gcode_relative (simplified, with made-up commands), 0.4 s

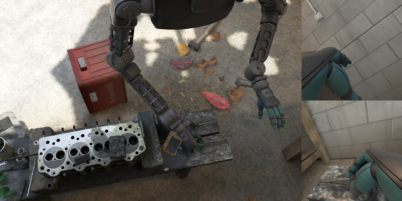R 410 19 37, 9 73 -67, 100 -6 8, 1, tips 14 39 123, 23 55 125, 6 55 124, -10 42 56. L 449 251 279, 70 5 -71, -71 -5 -70, 96, tips 15 12 123, 21 -106 124, 4 -106 125, -13 -107 122. Base. Camera 838 -327 1432, -45 9 -89, 20 98 0

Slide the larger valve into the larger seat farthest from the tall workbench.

T1 G91 G1 X-0.7 Y-5.8 Z46.1 A0.0 B0.0 C0.0 S0.0
T1 M100 (thumb) 0.5 2.5 -0.8
T1 M100 (index) -0.7 -2.1 -1.4
T1 M100 (middle) 0.2 -1.0 -0.1
